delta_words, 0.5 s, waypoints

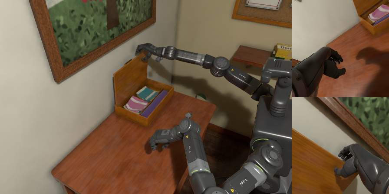R -37 666 1292, -61 71 36, -61 -71 35, 42, tips 15 19 124, 21 75 125, 4 75 125, -13 74 122, -27 76 109. L 71 831 669, -10 99 4, 93 11 -35, 23, tips 15 -28 125, 21 -66 125, 4 -66 125, -12 -66 121, -28 -68 109. Camera 982, 0 62 78, 100 0 0

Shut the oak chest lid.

R down 15 tipaway 0 close 11t500506500i500494500m500495500r500496500l500495500 L away 1 close 1t500500500i500500500m500500500r500500501l500500501
